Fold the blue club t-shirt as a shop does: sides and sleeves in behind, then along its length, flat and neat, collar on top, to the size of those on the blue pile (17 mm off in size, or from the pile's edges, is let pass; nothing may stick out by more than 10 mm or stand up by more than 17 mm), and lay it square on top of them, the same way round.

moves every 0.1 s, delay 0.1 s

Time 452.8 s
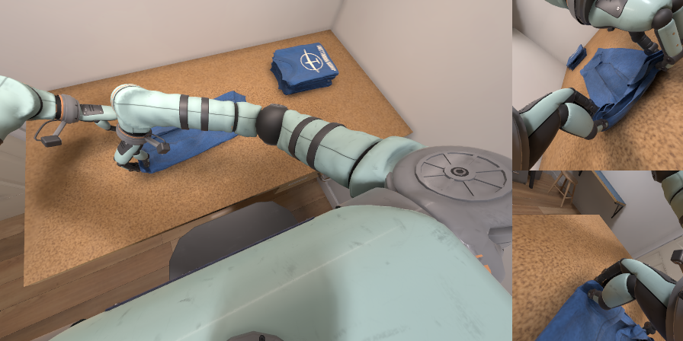C570 R428614299504600502414505449000t514536602i518549605m502546604e517581313 L409614327507600504414508449000t515465603i518453606m505455604e377558245

R506481502 L506481502m499511495
R506482502 L507481502t503468480i498527485
R506482503 L507481503
R507482503499500501500 L508481503500500501500t504467480
R508483503 L509482503t504466479i498528485
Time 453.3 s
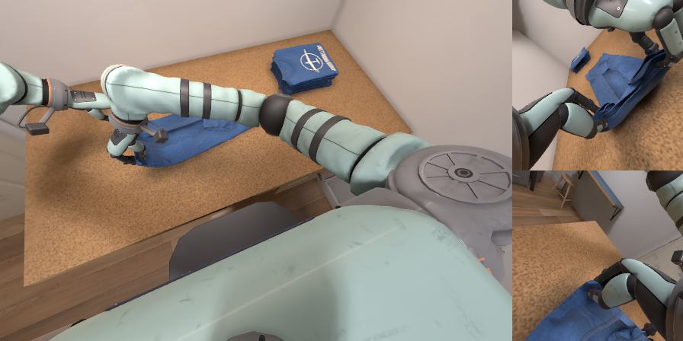C570 R430605301503600502414504449000t515536602i518549605m505545604e518576317 L411604329506600504414507449000t515465603i518453606m501457604e377553247

R509484504 L509483504501500501500m503509495
R510484504500500501500 L509483504i498529484
R510485504499500501500 L509484504500500501500m502510494
R509487504 L509486504
R508489503 L508489503
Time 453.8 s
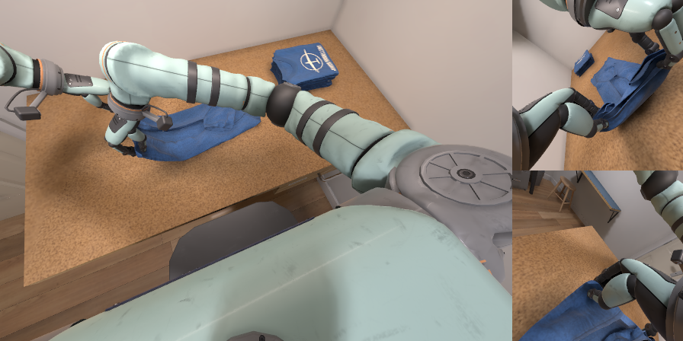C570 R434597303501600501414502449000t515536602i518549605m505545604e522573321 L415595331504600504414506449000t515465603i518454606m505457604e377548249

R506491503500500501500 L507491503
R505493502 L506493502500499501500
R504495501 L504495501
L503496500
hold
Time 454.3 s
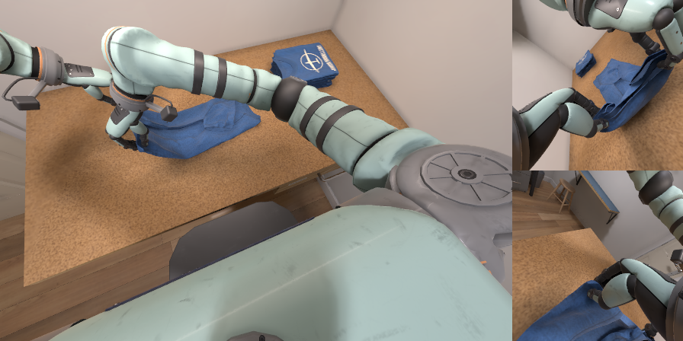C570 R437593305501600501414501449000t515536602i518549605m505545604e524572323 L418591333503600504414505448000t516465603i518454606m506457604e378546251

hold
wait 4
R502498500 L502498500
R503497500 L502497500
R504495500 L504495500
R505494501 L505494501
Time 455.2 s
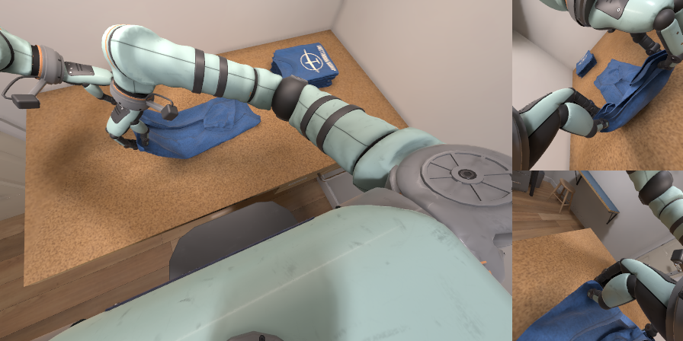C570 R437592305501600501414501449000t515536602i518549605m505545604e525571324 L419591333503600504415505448000t516465603i518454606m506457604e378546251

R506493502499500501500 L506492502501500501500
R507491503 L508491503e503493507
R509490504 L510489504500500501500
R511489505500500501500 L511488505
R513488506499500501500 L513488506500500501500
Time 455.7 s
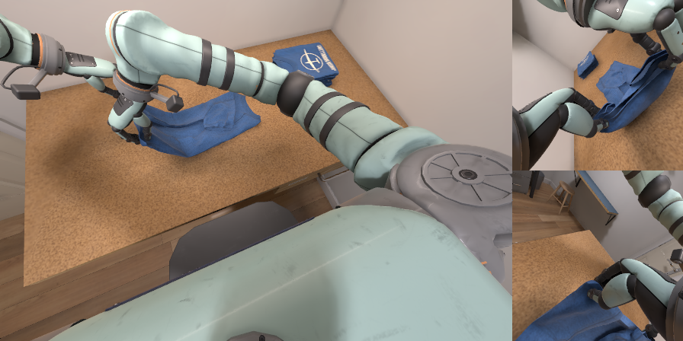C570 R441588307500600500414500448000t515536602i518549605m505545604e527570326 L422586335502600505414504448000t516465603i518454606m506457604e379543254

R514488507499500501500 L515487507500500502500
R515488508499500501500t503530481e512500504 L516487508
R517488509499500501500i498475487 L517487509501500501500
R518488510499500502500 L519488509501500502500
R519489509499500502500m500490495 L520489509
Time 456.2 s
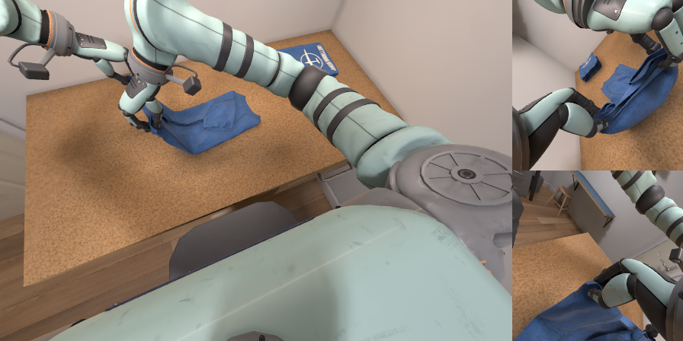C570 R448583311497600498414497449000t515537602i518549605m505545604e534569329 L429581340500600505414502449000t516465603i518454606m506457604e383539260

R519491510t503530481 L521490510500500502500
R519492510499500501500 L521491510
R520493510499500502500i497475486 L520493510501499502500
R520494510499500502500m498489494 L520494511
R520495510499500501500 L521495511501500502500
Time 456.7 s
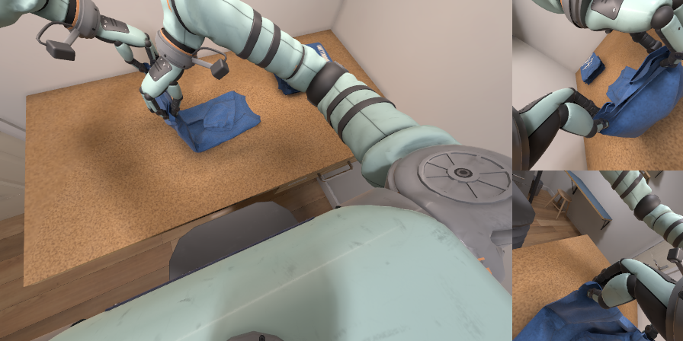C570 R459578318493600496414492449000t516536602i519548605m507545604e544568331 L441576346496600505415499448000t516465603i518454606m506457604e389536268

R519497510499500501500 L521497510
R519499511499500502500e516507498 L521498510500500502500
R519500511499500502500 L521499510500500502500
R520501510499500501500 L521501510501500502500
R520502510499500501500 L520502510501500502500
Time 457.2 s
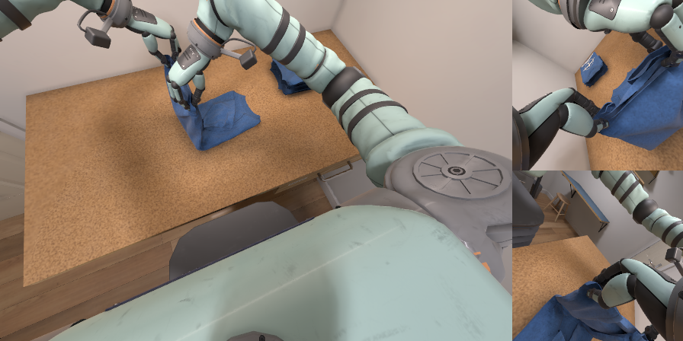C570 R469578324490599494415488449000t516536602i519548605m507545604e555570331 L452576353492600505415496448000t516465603i518454606m506457604e398535276

R519503510499500502500 L519503510501499502500
R518504510499500502500 L519504510501499502500
R518506509499500501500 L520506509501500502500e522500513
R518507510499500501500 L519507509500500502500
R517508509499500502500 L518508508500500502500
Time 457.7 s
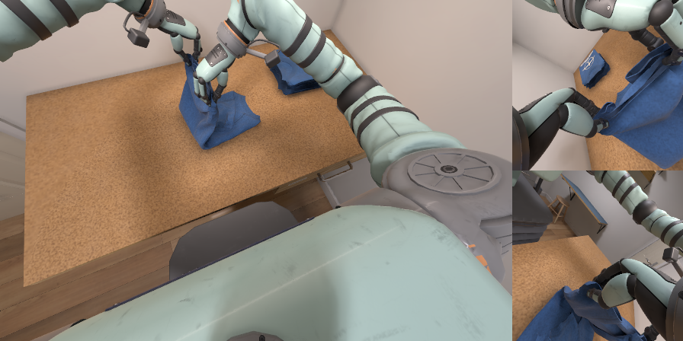C570 R479581330487599492415485449000t516536602i519548605m507545604e565573329 L463580359488599506415493448000t516465603i518454606m506457604e409535283

R516509509499500502500 L517509508501500502500
R515510508499500502500e510511493 L516510508501500502500
R514511508499500502500e509512492 L516512507501500502500
R514512507499500502500t503531480 L515513507501500502500
R514512507499500502500 L514513507501500503500
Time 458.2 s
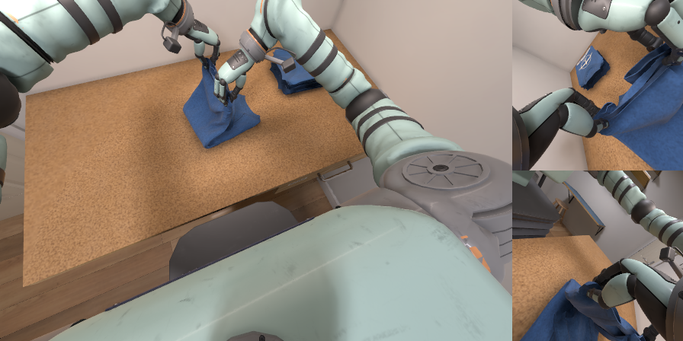C570 R488587335482598490416479450000t516536603i519548605m507544604e572577324 L472586365485599506415490448000t516465603i518454606m506457604e420537288

R513513506499500501500 L513514506501499503500
R512514506499500501500 L512514505501499502500
R510515505499500502500 L511515504501500502500
R509516505499500502500 L510516504500500502500
R508515504499500502500 L509516504500500502500
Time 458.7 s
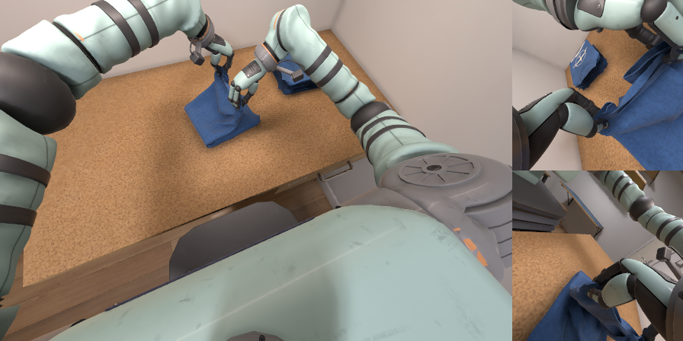C570 R495596339478597487417475450000t516536603i519548605m507544604e578582320 L479595369480598506416486447000t516465603i518454606m506457604e431542291

R507514503499500502500 L508515503501500503500
R506513502499500502500 L506513501
R505512502 L505511500501500501500
R503509501500500501500 L504510500501500502500
R502508500499500501500 L502508500
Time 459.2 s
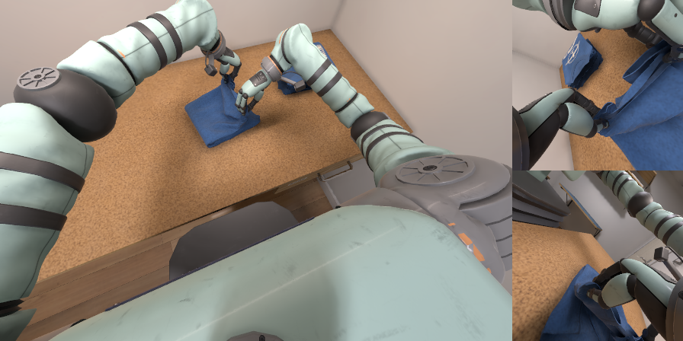C570 R498604342475596485418471451000t516536603i519548605m507544604e579586316 L482604371476597507417483447000t516465603i518454606m506457604e441547292

R502506500499500501500 L502506499
R501504500 L501504498500500501500
R500502499 L500502498
R500501499 L500500498
hold
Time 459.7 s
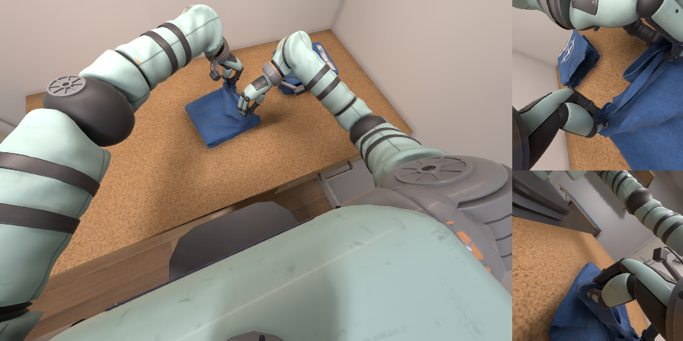C570 R499608342474595484418469451000t516536603i519548605m507544604e579588314 L483607372474596507417482447000t516465603i518454606m506457604e447549292

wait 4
R499498498
R498498498
hold
hold
hold
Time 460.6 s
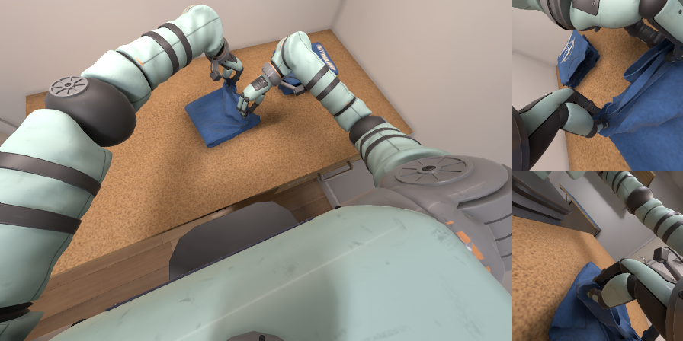C570 R499608342474595484418469451000t516536603i519548605m507545604e579588314 L483607372474596507417482447000t516465603i518454606m506457604e447549292

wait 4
R500499499 L500499497
hold
R501500499 L500500498501500499500
R502502500 L500502499502500499500
R503503500 L501503498502500499500
R503504500 L502503498502501498500
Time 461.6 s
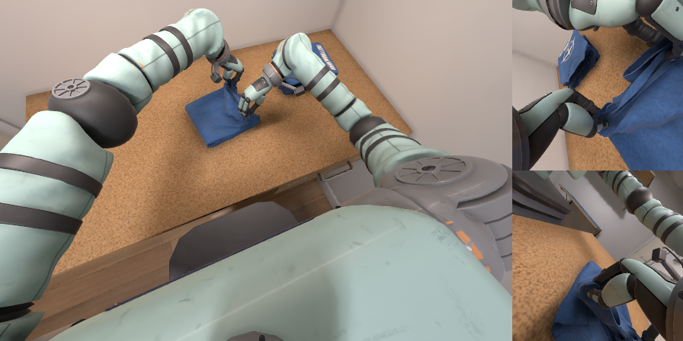C570 R499609342474595484418469451000t516536603i519548605m507545604e579589314 L484609373475597509417484447000t516465603i518454606m506457604e447550292

R503504501 L501504499503501498500
R503505501e497505497 L501504498503501498500
R503505500 L501504498503500498500
R502505499 L500505498502500498500
R501505499 L500505498502501498500
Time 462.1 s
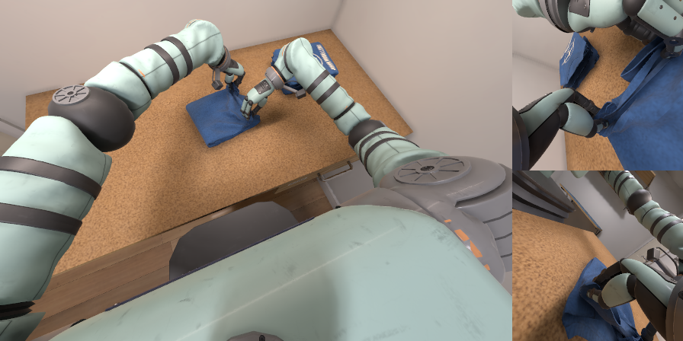C570 R501612343474595484418469451000t516536603i519548605m507545604e579590313 L485612373479597513416489447000t516465603i518454606m506457604e445553291

R501505500 L501504498503501499500
R501504500 L500504498502500499500
R501503499 L499503498501500499500
R501502499 L499501497501501499500
Rt503531481 L500500497
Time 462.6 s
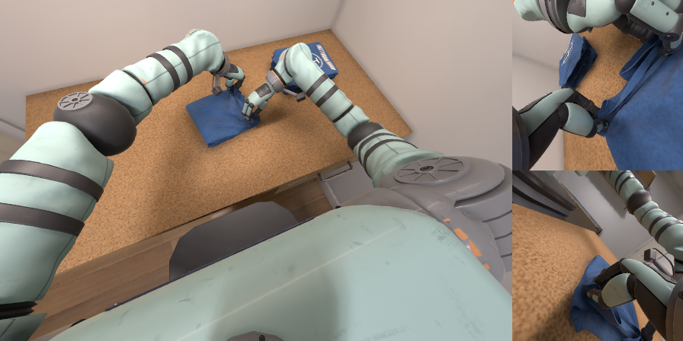C570 R502616344474595484418469451000t516536603i519548605m507545604e579591312 L486615373481597516415492448000t516465603i518454606m506457604e444555291

R500499499502500497500t501524488i498481491m497492496 L500499498501500499500t501473486i498521489m498507496
R501498499504500495500t499507497i499493497m497499499 L500498499502500498500t499490496i499509496m498502499
R501497499504500494500t498492502i500503500m498506501 L500497499t497507501i500495499m499492501
R501497500504500493500t498493502i500501500m499505501 L501497498501501498500t497504501i500499499m500495501
R501497500504500493500t498487501i500507500m499510500 L502498498501501498500t497510501i500494499m500490501
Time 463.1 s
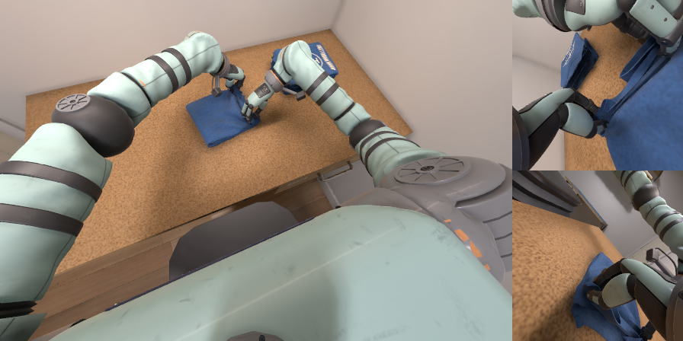C570 R503616344481598489416478450003t514532604i518549605m504548605e580590313 L486615374484597519415496448003t514468604i518451605m504453605e443556291

R501497500504500493500t499495500i500503500m499503500 L501498499501500498500t498506500i500496499m500497500
R500498499504500493500t500493500i500507500m500506500 L501498499502500498500t499511500i500493500m500493500
R500497499504500493500t500498500i500502500m500502500 L501497498502501498500t500503500i500498501m500499500
R501493499503500496500t500495500i500506500m500506500 L501493498t500505500i500494501m500494500
R501489499t500498500i500502500m500502500 L501489498t501501500i500497500m500497500
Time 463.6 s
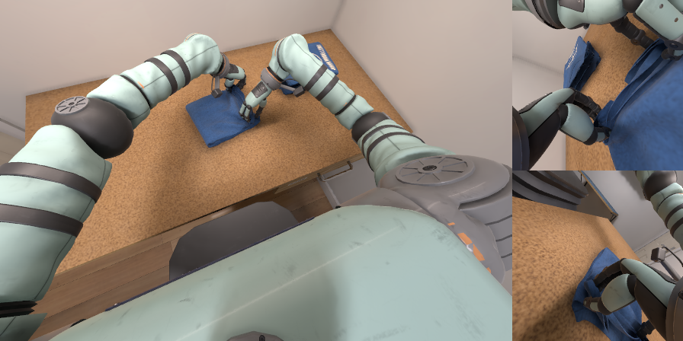C570 R504615345494600497415493449020t513523604i518555605m503556605e580587315 L487615374487597521414500449020t512478604i518445605m504445605e442557290

R501487500t500496500i500504500m500503500 L501487498t500503500i500496500m500496500e501491502
R501487500m500502500 L500487498
R501488500 L500487498t500502500i500498500m500498500
R501488499i500501500m500502500 L500488498t500502500m500498500
R501487499t500499500m500501500 L500488499i500499500
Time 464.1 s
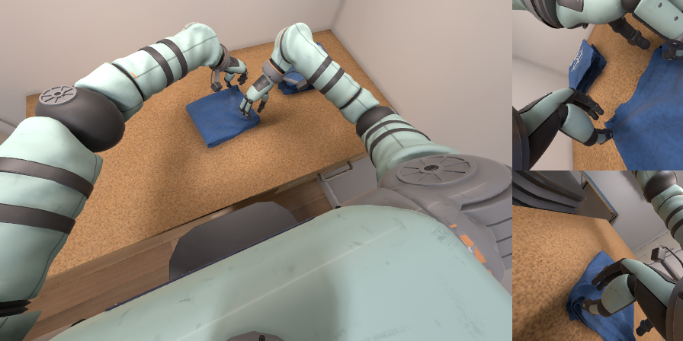C570 R505609345494600497415493448028t513519604i518560605m503560605e581583317 L488609375487597521414500449028t512481604i518440605m504440605e441553291

R501488499 L501489499
R501492500 L500492498
hold
hold
R499499498
hold
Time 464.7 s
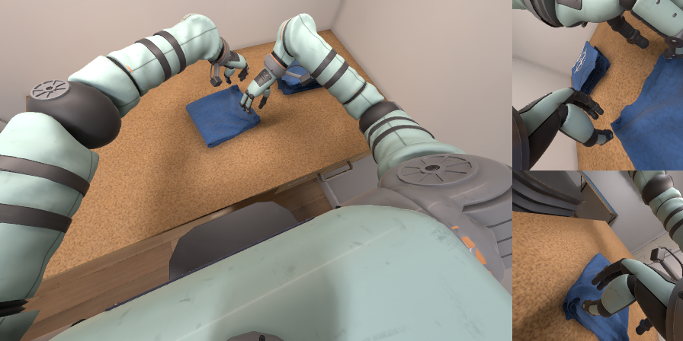C570 R505606346494600497415493448029t512518604i518560605m503561605e582581319 L488606375488597521414500449030t512482604i518440605m504439605e441551291

hold
L499498497
L498498496
L498498496
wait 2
R500498499 L499498497
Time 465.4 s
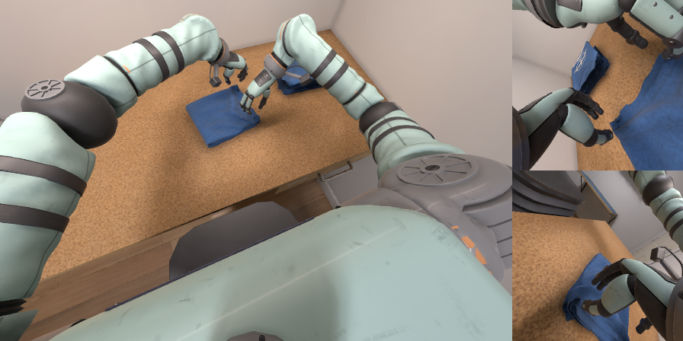C570 R505606345494600497415493448029t512518604i518560605m503561605e582581319 L488606375488597521414500449030t512482604i518440605m504439605e439551291

R501497500 L498497497
R502497501500500499500 L497497496499500499500
R502497501 L495497494
R503496502501500499500 L494496493
R505495504 L492495493499500499500
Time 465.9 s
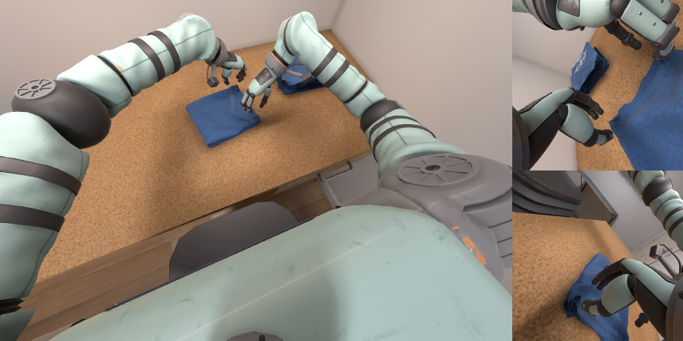C570 R506605346495600497414494448029t512518604i518560605m503561605e582580319 L486605373488597520414500449030t512482604i518440605m504439605e437551291

R506495505501500499500 L491494491498500499500
R506495506501500498500 L491494490498500499500
R507494507501500498500 L489494489498500498500
R507493508501500498500 L488494487497500498500
R507494510501500498500 L489494485497500498500
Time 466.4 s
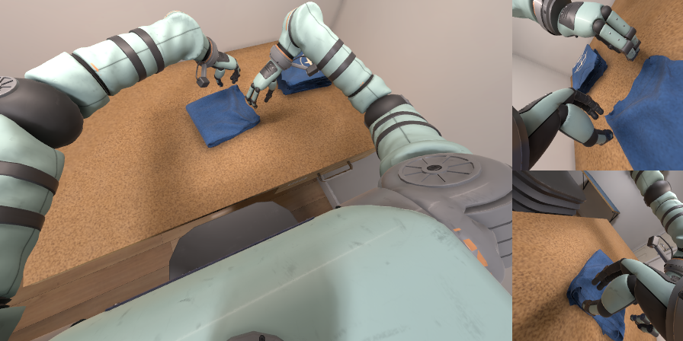C570 R510603351497600499414497448029t512518604i518560605m503561605e584577320 L481603369491598517414501449030t512482604i518440605m504439605e428549290

R507494511502500498500t500499500i500501500m500501500 L490494483497500498500i500499500
R505494512e494497505 L492494482496500498500
R503495513i500501500m500501500 L494495481495500498500t500501500i500499500m500499500e486495496
R501496514t500499500 L496496481495500498500i500499500
R500497514t500499500i500501500m500501500 L499496481496500497500t500502500i500499500m500498500
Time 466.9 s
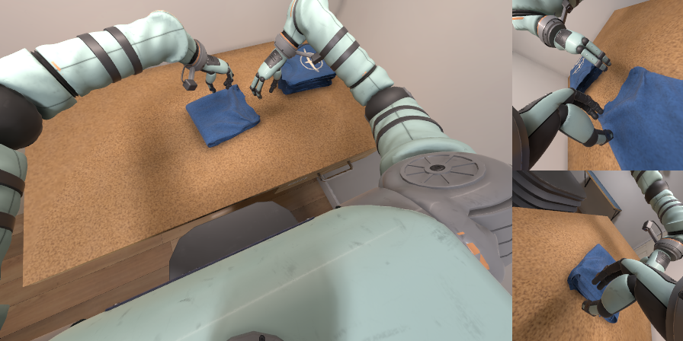C570 R513601358499600500414500448031t512518604i518561605m503561605e583574323 L478601359494599510414500449031t512482604i518439606m504439605e418547287

R498497514 L502497480496500497500i500499500m500499500
R496497514t500498500i500501500m500501500 L504498481495500498500t501502500i500498500m500499500
R495498513i500501500 L506499482495500498500i500499500
R494499513i500501500m500501500 L508499482496500498500t500502500i500498500m500498500
R492498513500500500500i500501500 L510499483497500499500t500502500
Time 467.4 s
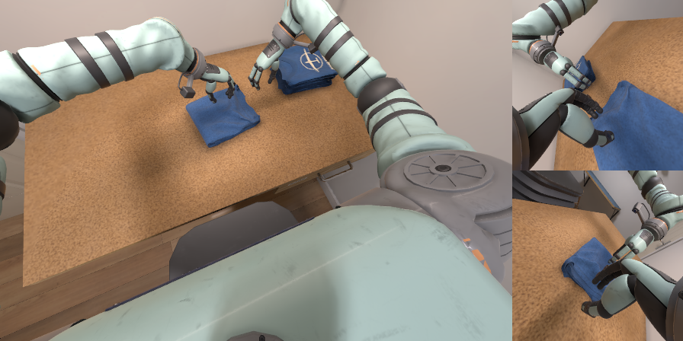C570 R512600367500600500414500448034t512516604i518563605m503563605e577571326 L480601349499600502414500449035t513484604i518437606m504437605e412545285

R491498512500500501500t501499500i500501500m500501500 L512499485498500501500t500502500i500498500m500498500
R491499511499500502500 L514499487498500502500t500503500i500498500m500498500
R490499510499500503500t500499500i500501500m500501500 L516499488498500502500i500498500m500498500
R489499510499500503500t500499500 L516500490499500502500t500503500i500497500m500497500
R488499508499501503500t500499500i500501500m500501500 L517501492499500502500
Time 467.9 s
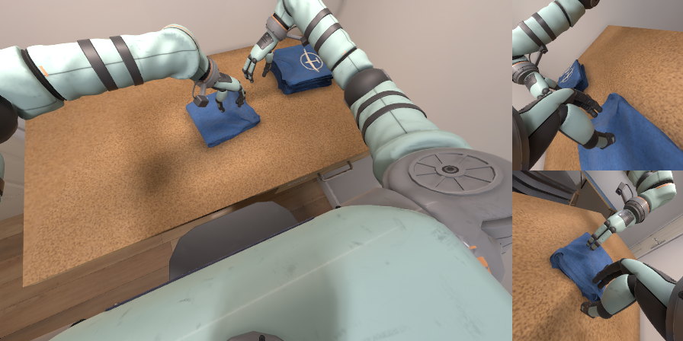C570 R507601374496600497415495448036t513515604i518564605m503564605e568569330 L488601343496600498414495449041t513488604i518434606m504434605e414543286

R487500507499501503500t500499500 L518502494499501503500t500503500i500497500m500497500e518496507
R487501506498500503500t500499500i500501500m500501500 L518502496499501503500
R487502504498500503500t500499500 L518502498
R486503502499500503500 L517503501
R486504499 L515504503
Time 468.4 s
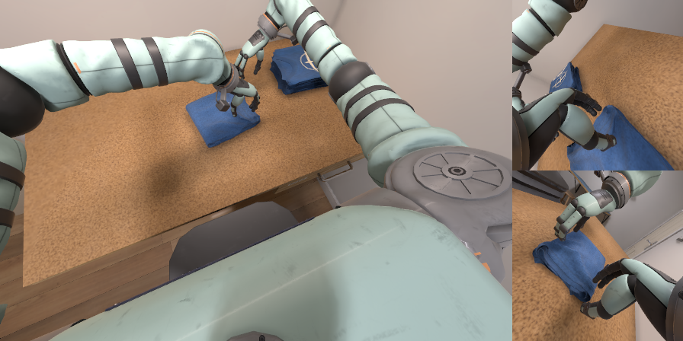C570 R500602378491599494415489449039t513514604i518565605m503565605e557567332 L497603341492600496414491450047t512490604i518431606m504431605e423541289

R487504497 L515504504
R489504496 L513503504
R491503495 L511503504
R492503495 L509502504
R493503496 L507502503
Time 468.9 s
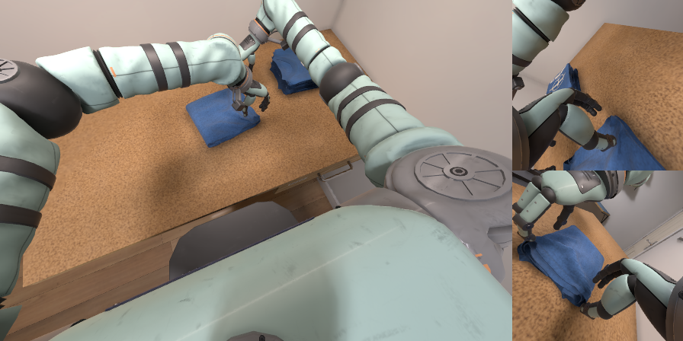C570 R493606377489599493415487449039t513514604i518565605m503565605e552568331 L505606344492600496414491450047t512491604i518431606m504431605e432544291

R495502496 L505501502
R496500496 L504500501
R497499497 L503500500
R498499498 L501500500
L500499499
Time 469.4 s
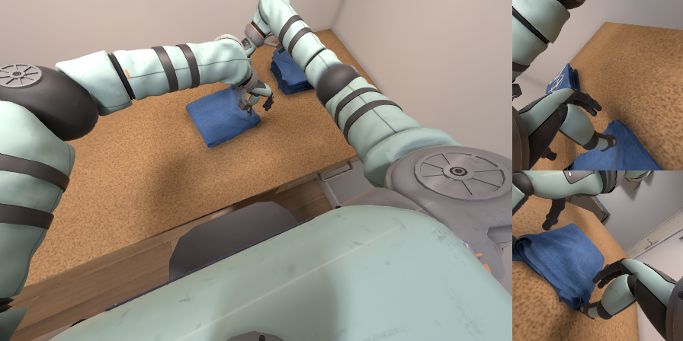C570 R491607376489599493415487449039t513514604i518565605m503565605e551569331 L508608346492600496414491450047t512491604i518431606m504431605e436546292

hold
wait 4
R501498497
hold
R500498498
hold
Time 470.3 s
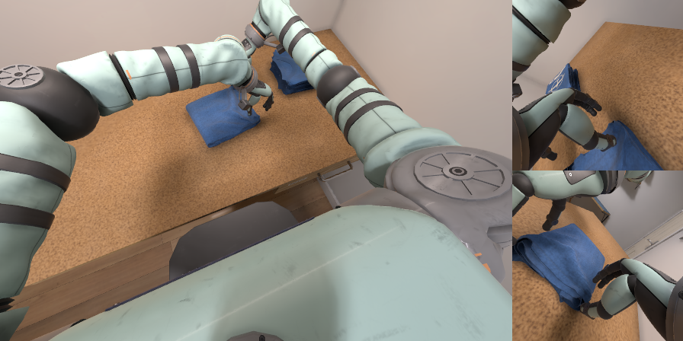C570 R491607376489599493415487449039t513514604i518565605m503565605e551569331 L508608346492600496414491450047t512491604i518431606m504431605e436546292

hold
R500502498i500501500 L500502499t500501500i500499500m500499500
R500506499t500499500m500501500 L501506499
R501507499 L501507499
R501506499 L500507499t500501500i500499500m500499500
R500507499 L500508498
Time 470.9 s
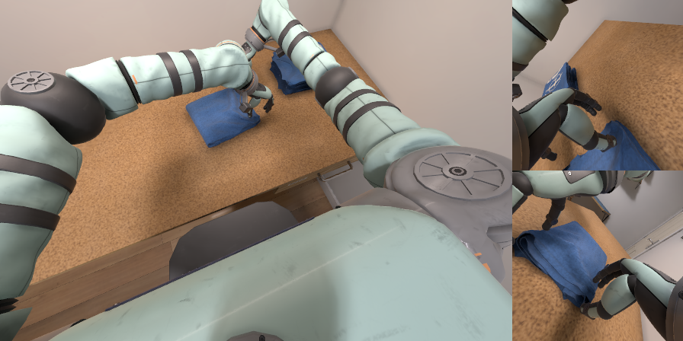C570 R491611376489599493415487449040t513513604i518566605m503566605e550570330 L508611346492600496414491449049t512491604i518430606m504430605e437548291

R500507499t500499500 L501508498t500501500i500499500m500499500
R500506499 L501507499
R501506499 L500506499
R501504498 L500505498
R500502497 L499503498
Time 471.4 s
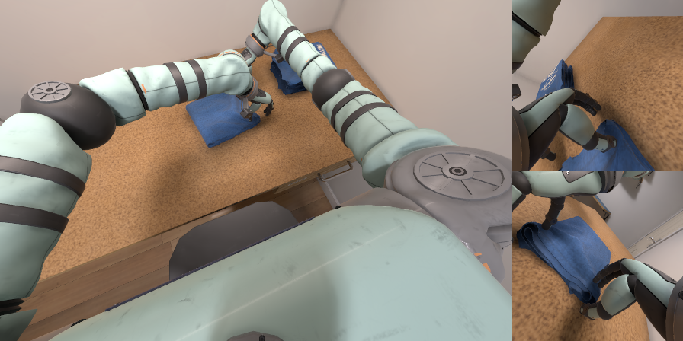C570 R491615377489599493415487449041t512512604i518566605m503566605e548571330 L509616346492600496414491449051t512492604i518429606m504429605e438551291

R499501497 L499501498
R499501498 L499500498
R498500497 L499500498
R497499496501500500500
R496499496 L498499498
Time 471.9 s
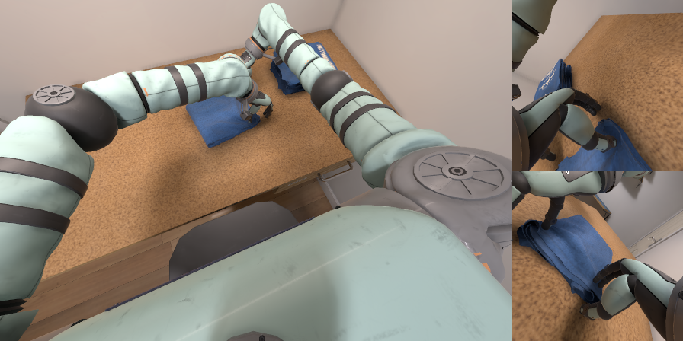C570 R491617376489599494415488449041t512512604i518566605m503566605e548571330 L509617346492600496414491450051t512492604i518429606m504429605e438553291

R497499496
R497499496 L498499498
R497499496
R497499496 L499499498
R497498496 L499499497
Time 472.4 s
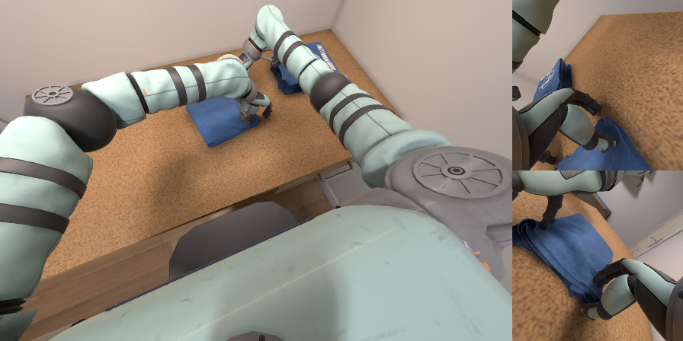C570 R489617375489599494415488449041t512512604i518566605m503566605e548572329 L508618346492600496414491450051t512492604i518429606m504429605e438553291

R497498496 L498499497t500501500
R497499497
R498500497 L499499498t501501500
R499500497 L499500499
R499500498 L499501499t501501500
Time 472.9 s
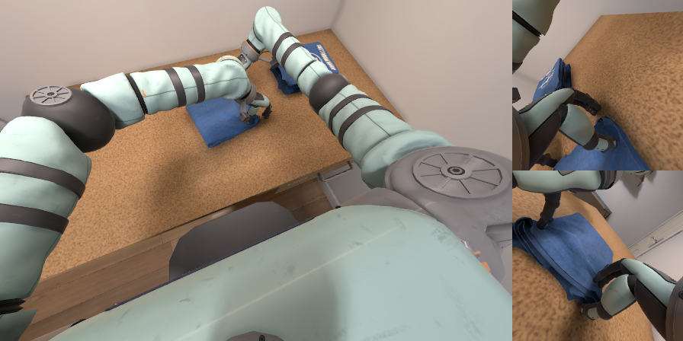C570 R488618374489599494415488449041t512512604i518566605m503566605e547573329 L508618346492600496414491450051t513492604i518429606m504429605e437553291

R500500498 L499501498
R500500498i500501500 L499501498
R499500498 Lt500502500
R499500498 L500500498
Ri499501500
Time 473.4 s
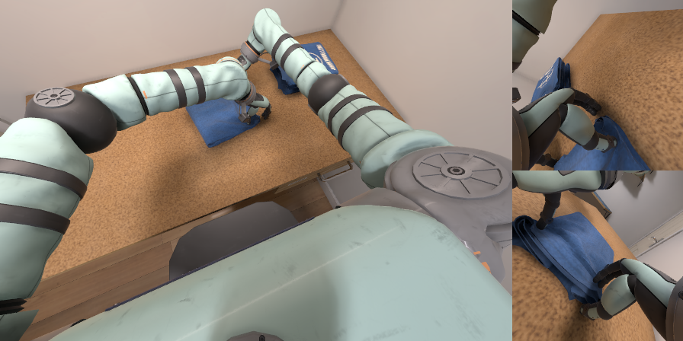C570 R488619375489599494415488449041t512512604i518566605m503566605e547573329 L507619346492600496414491450051t513492604i518429606m504429605e437554291

Rm501501500
hold
Ri500502500
Rm500501500
hold
hold
Ri500501501
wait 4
Ri500502500
Lt501502500
R500500498500500500500 L499501498
R500501498499500501500m499501500
hold
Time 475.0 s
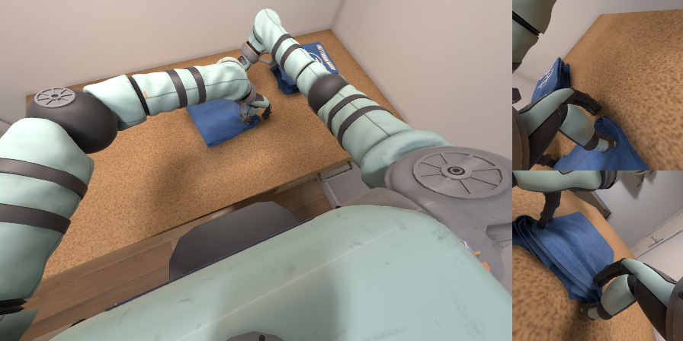C570 R488619375489599494415487449042t512512604i517566606m504567605e547573329 L508619346492600496414491450051t512493604i518429606m504429605e438554291

R499501498i501502499 L499502499
Rm500501501 Li500499500
Rt501502501i500499500m500499501 Lt501499501i500501500m500502500
R499501498499500501500t501509499i500494500m501497500 L498502498t501494500i500503500
R498502497t502523495i499486498m501493498 L497502497t501484498i499510499m500505499
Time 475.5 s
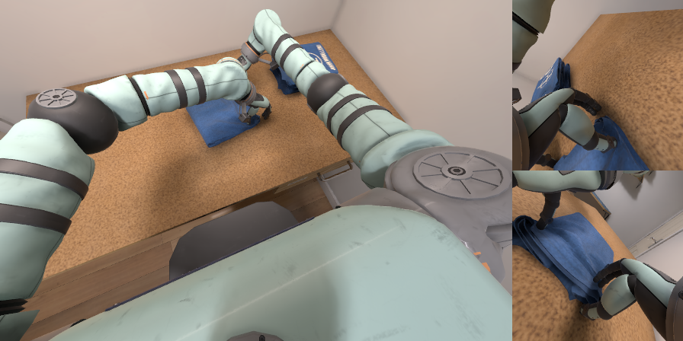C570 R487619375488599493415486449042t512512605i518566605m503566606e546573329 L508619346492600496414491450050t512492605i518429605m504430605e438554291

R497502497499500502500t504536488i499477494m501488496 L496502497499499501500t502473495i499518498m500508499
R498500497499500502500t504535485i499476492m500486496 L496502497t503465490i499523495m500512497
R500500498499500502500t502520491i500482494m500489498 L498501498t503472492m500511498
R500500498499500502500t500508498i500489497m500494500 L499501498500500501500t502487497i500507499
R499500498499500502500t500503501i500492499m500497501 L498501497499500501500t500502502i500501501m500504501
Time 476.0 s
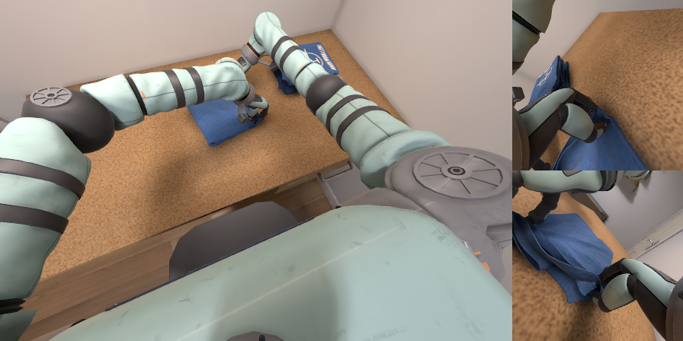C570 R487619374485598491416482449002t515538599i517551603m504554603e546573329 L506619345491599495415490449005t514464599i517449602m504443603e437553291

R498501497499500502500t499500501i500494499 L497501497499501501500t500505503i501500501
R498501496499501502500t499498501i500496499m500499500 L496502497499500502500t500506503i501499500m500500501
R498501497498501502500t499494503i500500501m500500501 L496502497499500502500t499509504i500498501m500500501
R498501497498500502500t499491503i500504502m500502502 L496502497499500502500t499512504i500497502m500499502
R497501497499500502500t499493503 L495502497498500503500t499509503i500497501
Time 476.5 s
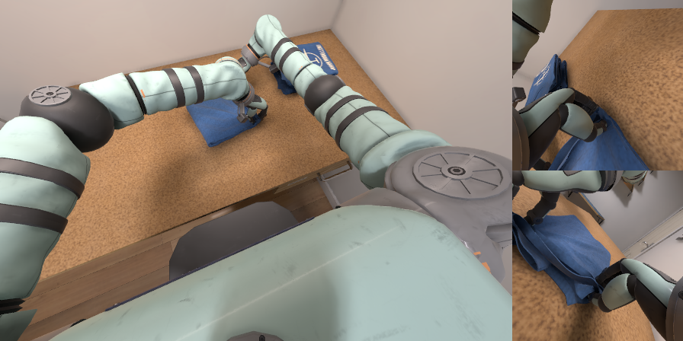C570 R485619374480597488416477450006t513532603i517549604m504552604e544574329 L505619345488599493415486449008t513466601i517447604m504445604e437553291

R497501496t500499501i500503501m500501501 L495503497498500503500t500504502i500499500m500499501
Rt501510497i500496499m500497499 L495503497498500503500t501490497i500509497m500504499
R497502497t503522491i500487495m500493497 L495502497498500503500t503477490i499517494m500509497
R496501497499500501500t504531483i499481491m500489495 L495502497t505471483i499522490m500512495
R497500497t504530481i499480490m500490495 L496501497t504474484m500510496
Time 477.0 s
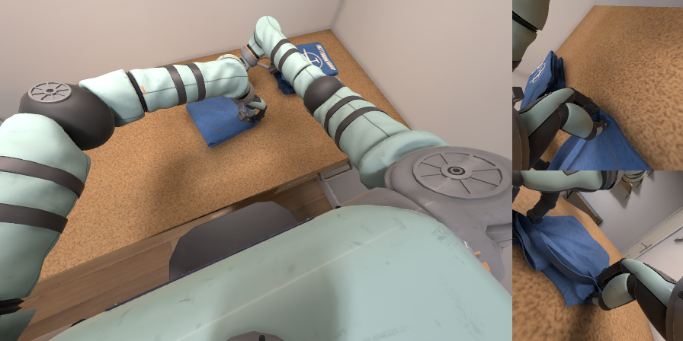C570 R484619373478597487417475450003t514534603i518548604m504550604e544574329 L504619344484598490416481450002t513464601i517450603m503448603e438552291

R498500496t504531481i498480490m500490496 L496500497501500500500t504474484i499520491
R498500496500500501500 L495500496501500499500m501508497
R498500496t505531481i499479489 L495501496t503473484i497521490m501509497
R497501497499500501500i499478489m501490496 L497501497500500499500t504473483i498522490
Lm500509496
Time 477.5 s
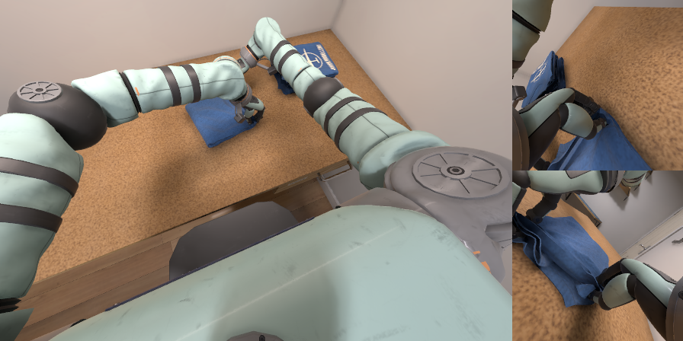C570 R483619372477596487417473450001t513535603i517549604m503549604e544575328 L502619343485598491415483450000t514462601i519450604m504450603e435551291

Rt505532480 L498501498t504472483i498523489m500510496
Ri498477489m501490495
Ri498477488 L498502499t504472482i499524488
Rm501489495 Lt504471481m501510495
Rt505533479
hold
L498502498
hold
Rt505534479
hold
Ri498477488
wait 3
Rm502489495
hold
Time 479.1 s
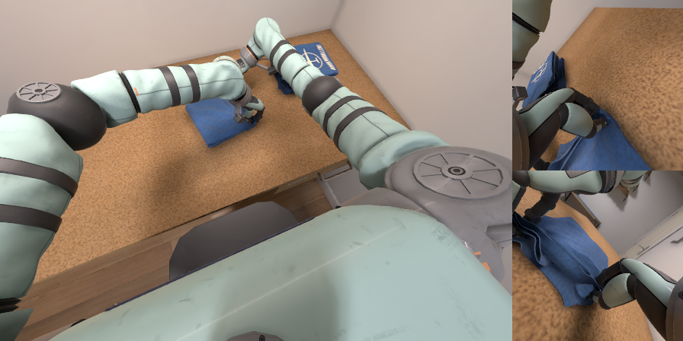C570 R483619372476596486418472451001t513534603i518548605m503548604e543574328 L502619343486599491415483449000t514462602i518450605m504451604e435552291

hold
hold
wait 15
R500501497 L498501498
R499500497501500499500 L498500498
R499498497501500498500 L498499498501500500500
